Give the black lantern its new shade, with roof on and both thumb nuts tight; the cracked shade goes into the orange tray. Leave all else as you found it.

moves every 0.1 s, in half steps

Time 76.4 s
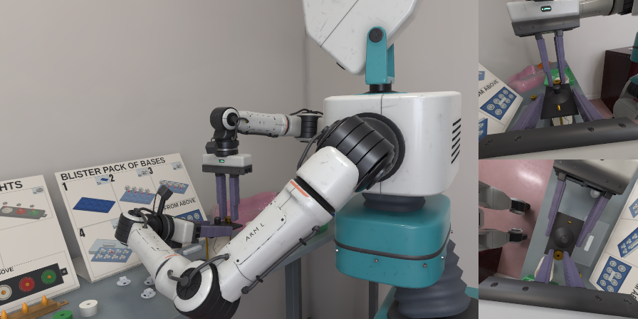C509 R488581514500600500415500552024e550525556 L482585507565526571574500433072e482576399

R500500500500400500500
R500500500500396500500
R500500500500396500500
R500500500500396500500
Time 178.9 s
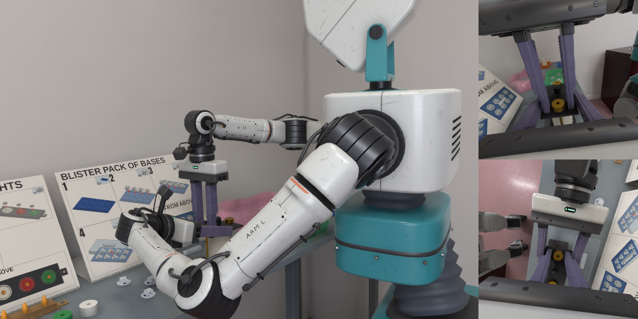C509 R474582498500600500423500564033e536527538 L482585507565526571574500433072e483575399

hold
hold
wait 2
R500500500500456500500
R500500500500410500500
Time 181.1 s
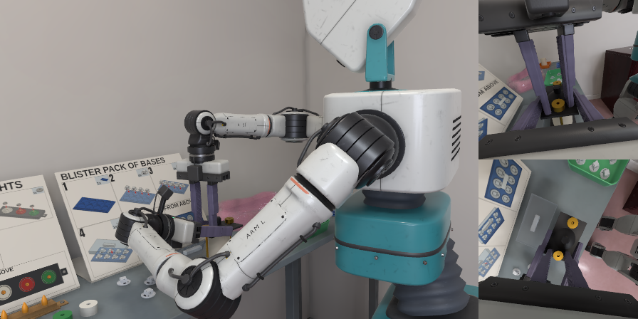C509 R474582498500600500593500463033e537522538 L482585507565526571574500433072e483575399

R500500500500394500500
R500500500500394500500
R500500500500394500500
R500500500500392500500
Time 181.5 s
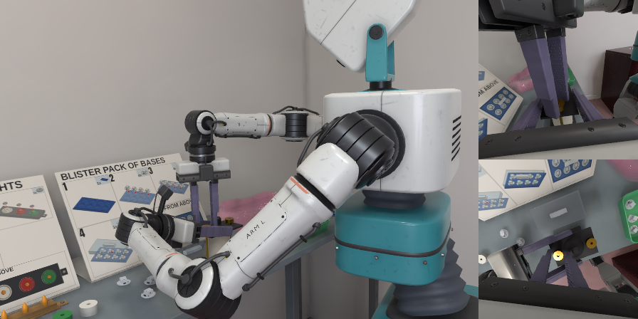C509 R474582498500600500591500541033e537522539 L482585507565526571574500433072e483575399

R500500500500392500500
R498500501500394500500
R500500500499394498500
R500500500502400499500
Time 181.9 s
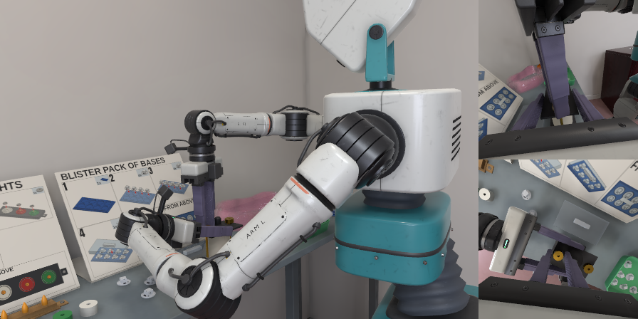C509 R474582498500600500535500594033e537521539 L482585507565526571574500433072e483575399

R500500500502438499500
R500500500500478500500
hold
R500502500500500500477
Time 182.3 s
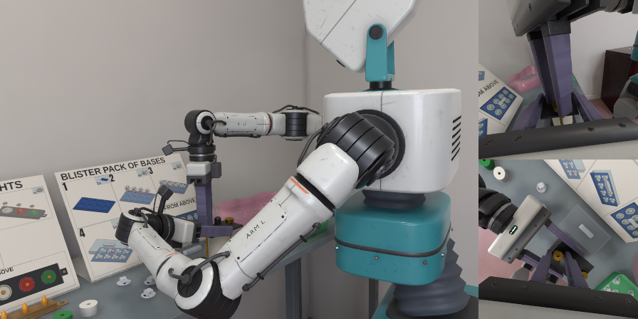C509 R474582498500600500516500599033e537521539 L482585507565526571574500433072e483575399

hold
hold
hold
hold
hold
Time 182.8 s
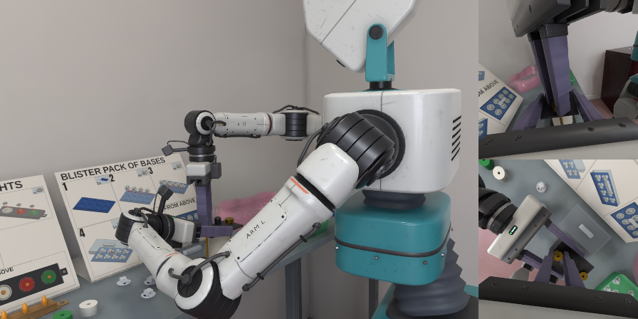C509 R474582498500600500516500599024e537521539 L482585507565526571574500433072e483575399

R500500500500508500500e498508501
R500500500500544500500
R500500500500582500500
R500500500500602500500
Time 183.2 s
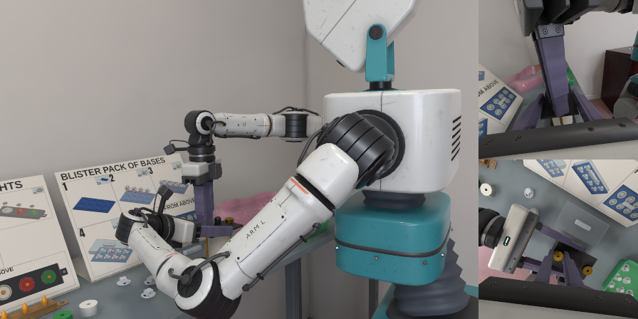C509 R474582498500600500547500588024e537522539 L482585507565526571574500433072e483575399

R500500500500606500500
R500500500500606500500
R500500500500604500500
R499500498500604500500
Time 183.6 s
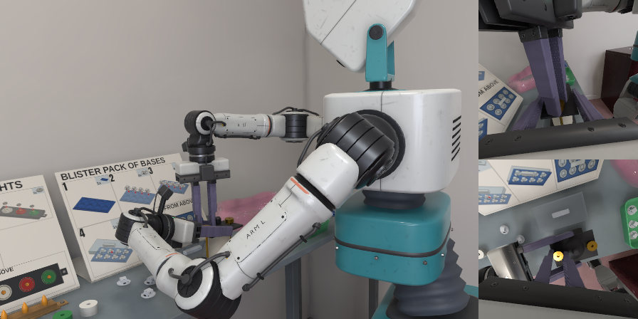C509 R474582498500600500596500529024e537522539 L482585507565526571574500433072e483575399

R499500498500606500500
R499500498500606500500
R499500498500604500500
R499500498500604500500
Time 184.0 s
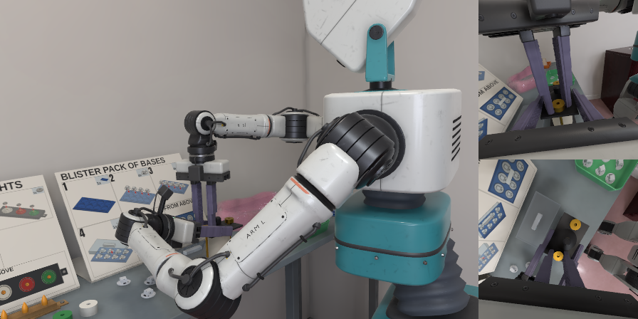C509 R474582498500600500588500452024e537523538 L482585507565526571574500433072e483575399

R499500498500606500500
R499500498500606500500e500510500 Le500500500
R499500498500606500500
R499500498500606500500
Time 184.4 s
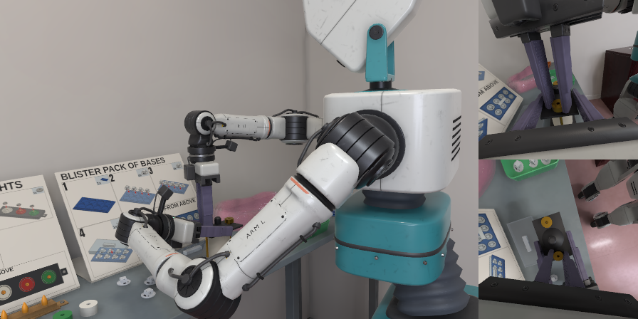C509 R474582498500600500537500407024e537524538 L482585507565526571574500433072e482575399

R497500499500604500500
R497500499500604500500
R498498501501606502500
R498498501501606502500
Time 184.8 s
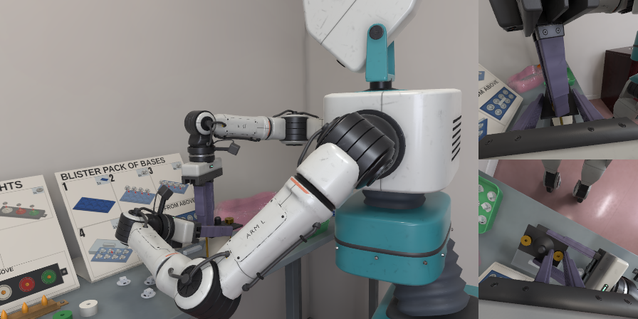C509 R474582498500600500460500408024e537525538 L482585507565526571574500433072e482575399

R498498501500606500500
R498498501500606500500
R498498501500598500500
R500498500500560500500
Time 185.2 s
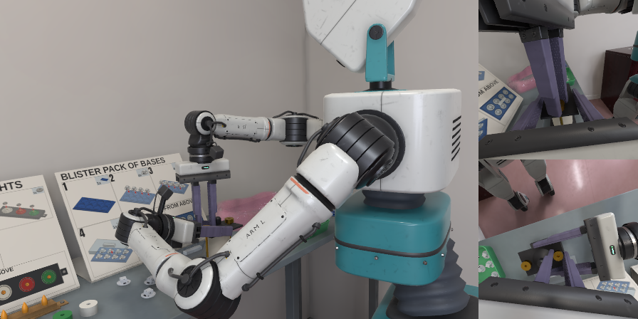C509 R474582498500600500404500471024e537525538 L482585507565526571574500433072e482575399

R500498500500522500500
hold
hold
hold
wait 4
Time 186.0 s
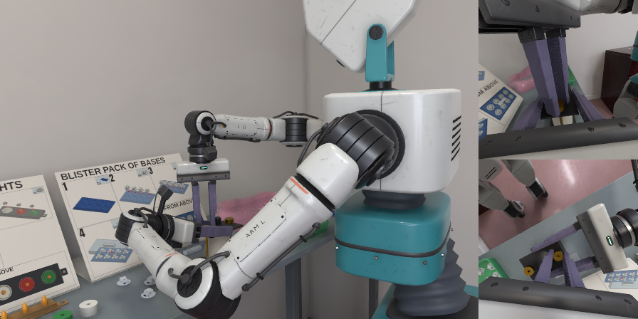C509 R474582498500600500402500481024e537526538 L482585507565526571574500433072e482575399

R500496500500532500500
R500496500500564500500
R500496500500576500500
R500496500500578500500e498508496
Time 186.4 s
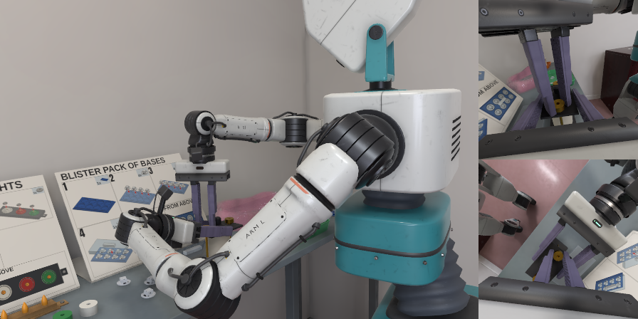C509 R474582498500600500403500526024e537526538 L482585507565526571574500433072e482575399

R500496500500578500500
R500496500500572500500
R500496500500544500500
R500496500500516500500
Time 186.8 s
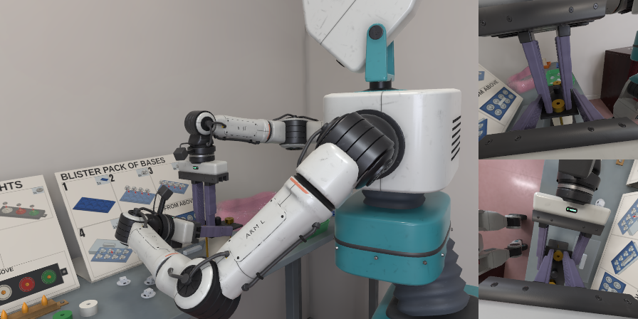C509 R474582498500600500422500563024e536527538 L482585507565526571574500433072e482575399

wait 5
R500494500
hold
hold
R500494500500500500510
R500494500500500500509
hold
hold
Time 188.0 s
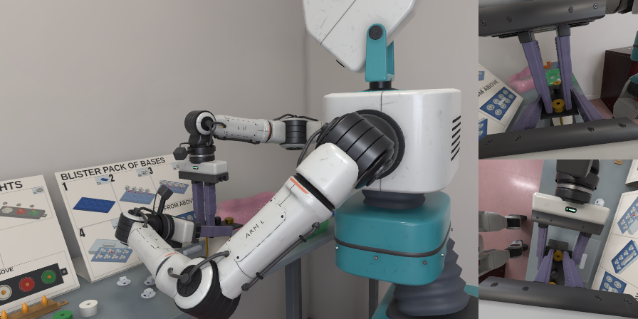C509 R474582498500600500422500563024e537527538 L482585508565526571574500433072e482575399

hold
R502502499
R502504499502476499500
R502502499502434499500
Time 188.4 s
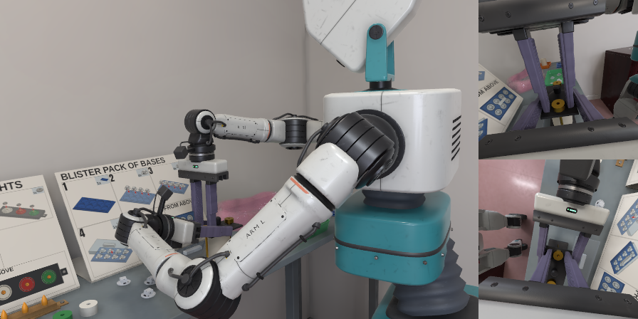C509 R474582498500600500418500557033e536527538 L482585507565526571574500433072e483575399

R500500500500406500500
R501500502500398500500
R501500502500396500500
R500500500500396500500
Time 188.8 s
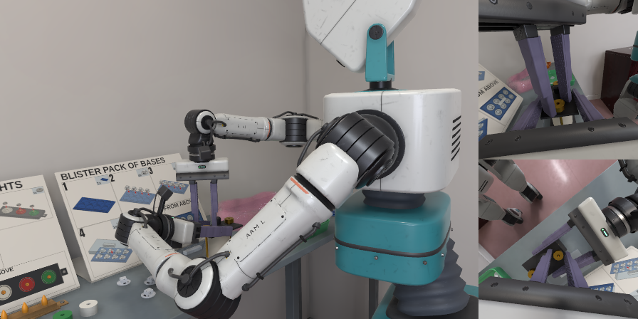C509 R474582498500600500401500487033e536525538 L482585507565526571574500433072e483575399

R500500500500396500500
R500500500500396500500
R500500500500396500500
R500500500500396500500
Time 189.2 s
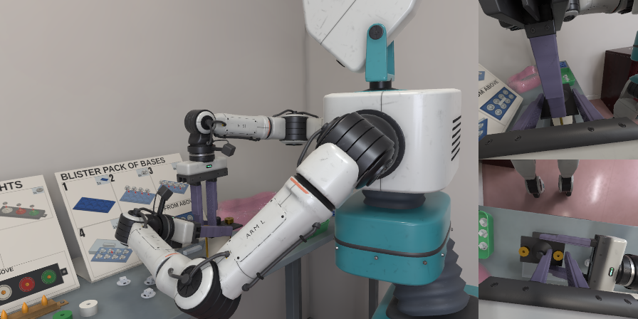C509 R474582498500600500439500421033e537524538 L482585507565526571574500433072e483575399

R500500500500396500500
R500500500500396500500
R500500500500396500500
R500500500500396500500
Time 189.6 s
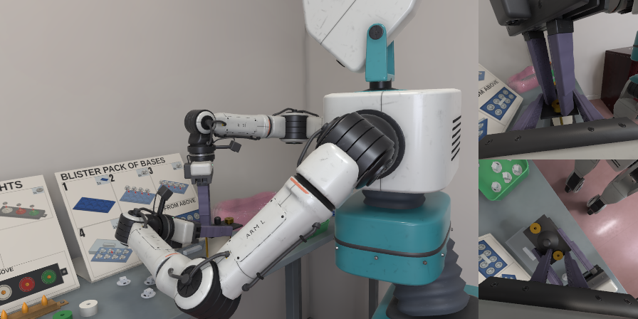C509 R474582498500600500502500400033e537523538 L482585507565526571574500433072e483575399

R500500500500396500500
R500498500500396500500
R500498500500418500500
R500500500500460500500
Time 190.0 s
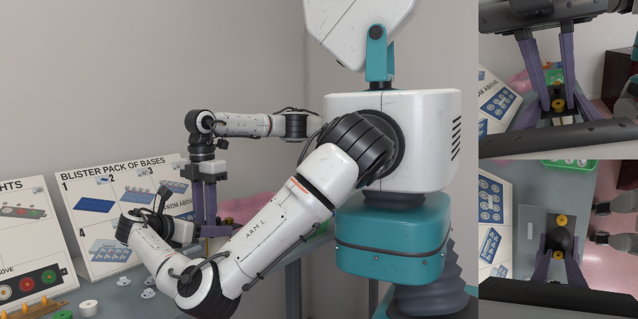C509 R474582498500600500575500433033e537522539 L482585507565526571574500433072e483575399

hold
hold
R500500500500502500477
hold
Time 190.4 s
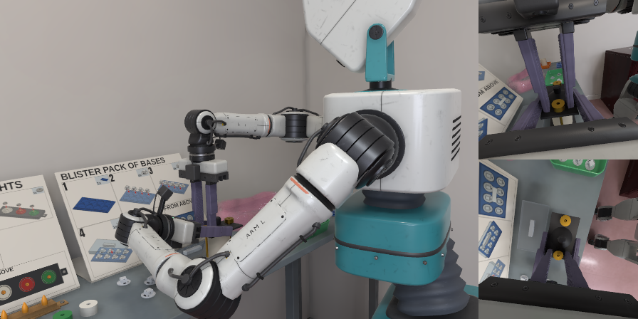C509 R474582498500600500577500437033e537522539 L482585507565526571574500433072e483575399

hold
hold
hold
hold
R500500500500520500500
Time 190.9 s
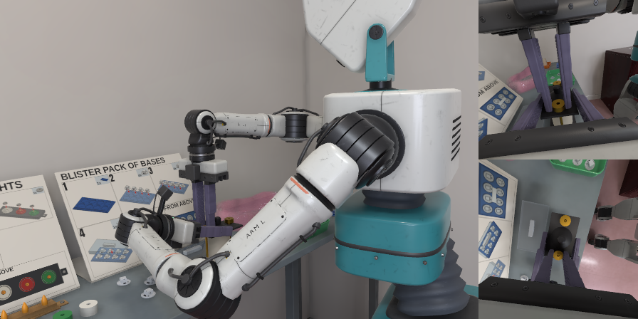C509 R474582498500600500577500436024e537522539 L482585507565526571574500433072e483575399

R500500500500558500500
R500500500500584500500e498510496
R500500500500592500500
R500500500500592500500
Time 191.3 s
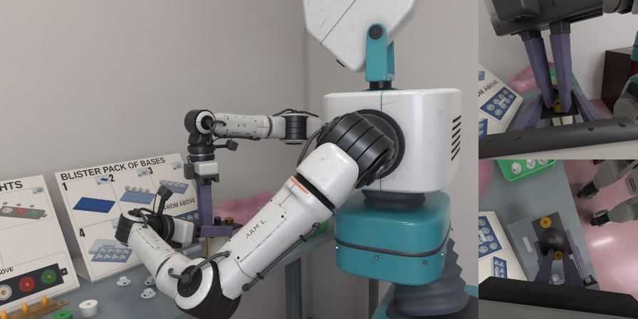C509 R474582498500600500525500403024e537524538 L482585507565526571574500433072e483575399

R500500500500592500500
R500500500500594500500
R500500500500594500500
R500500500500594500500
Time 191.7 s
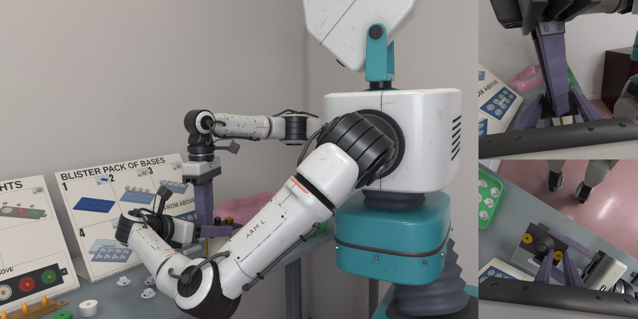C509 R474582498500600500457500410024e536524538 L482585507565526571574500433072e483575399

R500500500500594500500
R500500500500594500500
R500500500500592500500
R500500500500572500500
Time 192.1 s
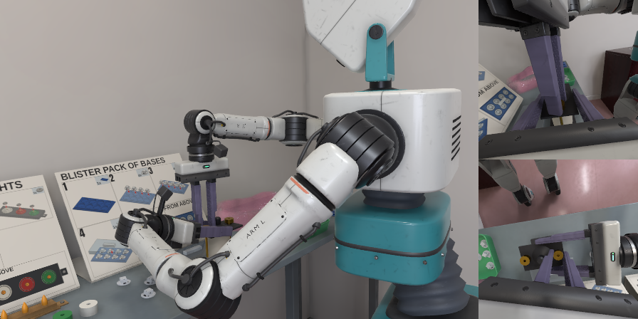C509 R474582498500600500410500456024e536525538 L482585507565526571574500433072e483575399

R500500500500536500500
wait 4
R500502500
hold
hold
R500504500500540500500
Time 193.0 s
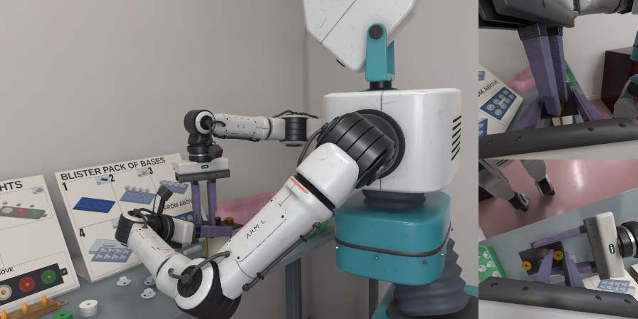C509 R474582498500600500407500464024e536525538 L482585507565526571574500433072e483575399

R500504500500580500500
R500504500500594500500
R500504500501596502500
R500504500501596502500
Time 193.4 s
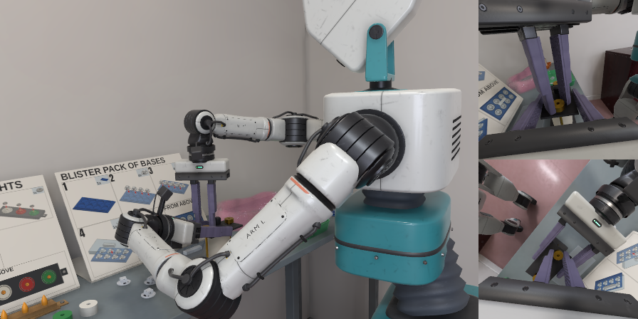C509 R474582498500600500404500527024e536526538 L482585507565525572574500433072e483575399

R500502500500590500500e498512496
R500502500500558500500
hold
L500500500500500500500
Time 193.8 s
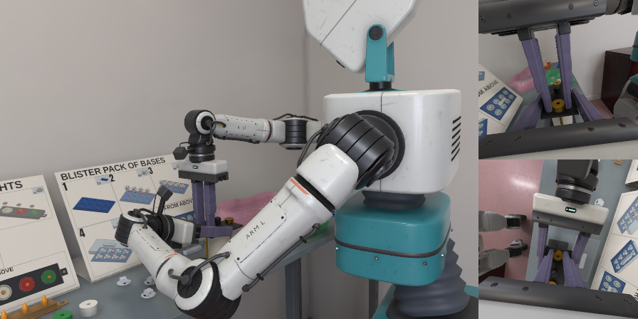C509 R474582498500600500422500563024e536527538 L482585507565525571574500433072e483575399

hold
hold
R501502502500504500510
hold
hold
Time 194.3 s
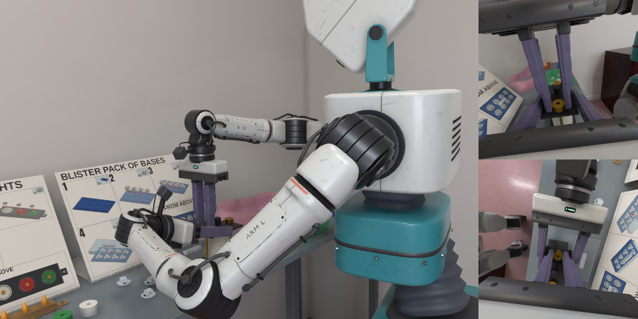C509 R474582498500600500423500564024e536527538 L482585507565525571574500432072e483575399

hold
hold
hold
R499496498
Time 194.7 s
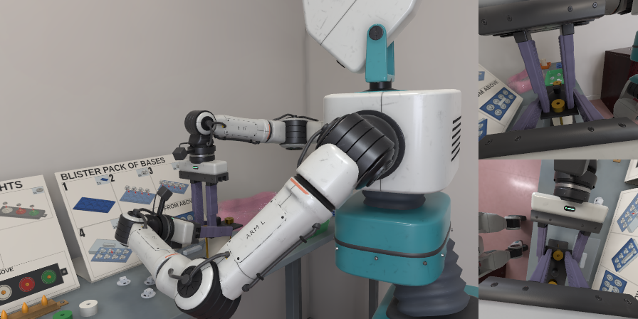C509 R474582498500600500424500565034e536527538 L482585507565525571574500432072e483575399

R501476497500498500500
R503456501500490500500
R508458510500456500500
R513472516500422500500e511474519 Le502500499
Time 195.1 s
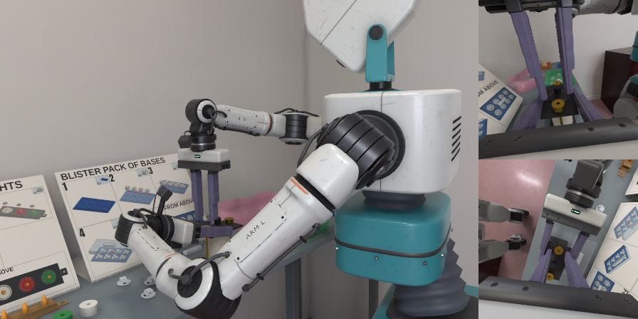C509 R474575499500600500415499553034e537524538 L482585507565525571574500432072e483575399

R517486518499404498500e514474526 Le502500499
R518496520499400498500
R518500520500400500500
R518500520500400500500
